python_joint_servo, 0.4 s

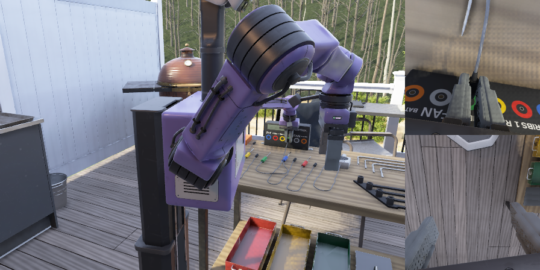R joints 151 33 62 119 -13 -94 96, 349 -80 299, 0 0 -100, 0 100 0, 94. L joints 119 103 58 64 -76 -90 70, 298 799 60, 4 20 -98, -98 20 0, 11. Torso joints 768. Base. Camera 219 -807 563, -23 93 -29, 97 24 -1
right.servo_j([2.636, 0.570, 1.073, 2.080, -0.235, -1.639, 1.680])
right.gripper.move(0.094)
left.servo_j([2.079, 1.798, 1.013, 1.120, -1.326, -1.569, 1.219])
left.gripper.move(0.011)
torso.move(0.768)
base.move(0.000, 0.000, 0.000)

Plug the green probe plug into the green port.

right.servo_j([2.633, 0.561, 1.075, 2.074, -0.233, -1.639, 1.681])
left.servo_j([2.082, 1.742, 0.964, 1.021, -1.288, -1.514, 1.151])
left.gripper.move(0.000)
